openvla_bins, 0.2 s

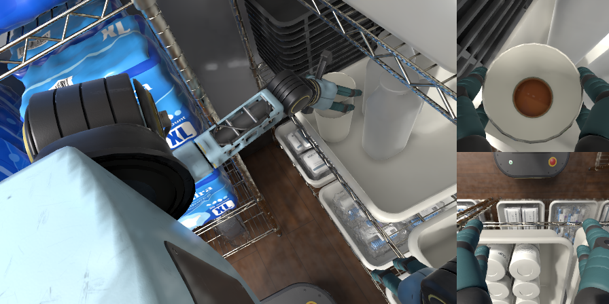R 265 223 401, 30 51 81, -38 -71 59, 112, tips 19 -66 131, 19 66 131, -19 66 131, -19 -66 131. L 263 -150 735, 65 -15 74, 71 45 -54, 99, tips 19 56 131, 19 -59 131, -19 -54 132, -19 54 132. Camera 773, -30 -51 -81

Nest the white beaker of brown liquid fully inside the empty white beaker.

128 128 128 128 128 128 255 128 128 128 128 128 128 128 128 128 128 128 128 128 128 127 128 128 128 255 127 136 128 128 122 128 128 120 128 128 136 128
